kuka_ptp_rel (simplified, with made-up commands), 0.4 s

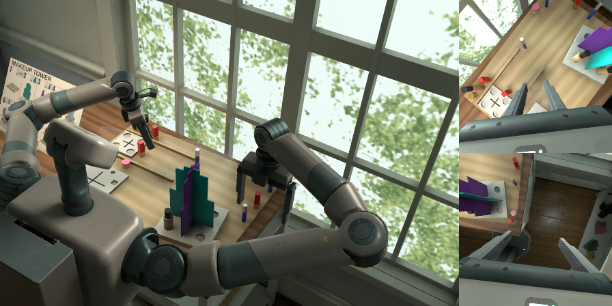R joints 122 60 -96 127 -64 97 -111, 432 -294 325, 0 0 -100, 0 -100 0, 128. L joints 73 50 -61 106 82 -91 8, 636 255 184, 20 -21 -96, -70 -71 1, 44. Torso joints 647. Base. Camera -521 -687 1372, 68 36 -64, 50 -86 5

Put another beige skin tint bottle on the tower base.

L: PTP_REL {A1 1.57, A2 -1.43, A3 0.48, A4 -16.22, A5 -1.19, A6 0.68, A7 -10.31}
